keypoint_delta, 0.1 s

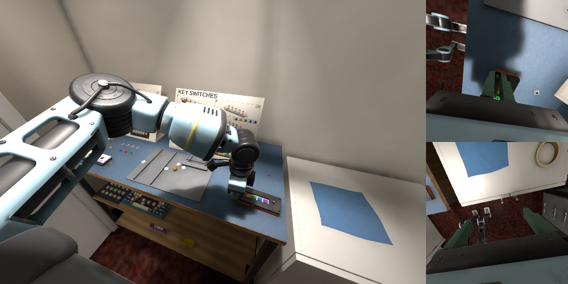R 454 270 81, 0 100 0, 95 0 -32, 110. L 79 435 285, 0 100 0, 30 0 95, 12. Base. Camera 471, 0 60 80, 100 0 0

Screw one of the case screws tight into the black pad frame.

R500500500 L500500500497500489504500511 B500500500
